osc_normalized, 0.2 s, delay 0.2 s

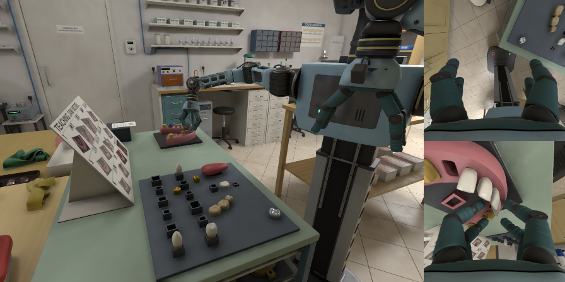R 216 -641 70, 35 26 -90, -58 81 1, 29, tips 18 -22 131, 19 23 131, -19 19 131, -19 -19 131. L 398 105 280, 0 0 -100, 0 -100 0, 112, tips 19 66 131, 19 -66 131, -19 -66 131, -19 66 131. Base. Camera 868 197 418, -64 -67 -37, -72 69 0

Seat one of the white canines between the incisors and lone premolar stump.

[0.097, 0.104, 0.084, 0.001, 0.004, 0.014, 0.53, 0.000, 0.000, 0.000, 0.000, 0.000, 0.000, 0.000, 0.000, 0.000, 0.000, 0.000, 0.000, 0.000, 0.000, 0.000, 0.000, 0.000, 0.000, -1.00, 0.000, 0.000, 0.000, 0.000, 0.000, 0.000, 0.000, 0.000, 0.000, 0.000, 0.000, 0.000, 0.000, 0.000, 0.000]
